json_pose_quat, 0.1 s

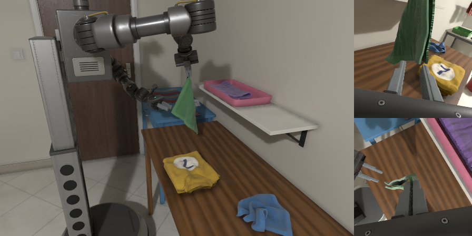R 525 -91 461, 34 37 -86, 90 -38 19, 3. L 450 19 245, 54 -82 -20, -83 -55 0, 26. Base. Camera 27 -1169 699, 35 86 -38, 93 -37 1
{"right": {"position": [0.525, -0.091, 0.461], "rotation": [0.057, -0.792, -0.552, -0.254], "gripper": 0.003}, "left": {"position": [0.450, 0.019, 0.245], "rotation": [0.298, 0.684, -0.367, 0.556], "gripper": 0.026}, "base": [0.000, 0.000, 0.000]}

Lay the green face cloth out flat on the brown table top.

{"left": {"position": [0.453, 0.013, 0.244]}}
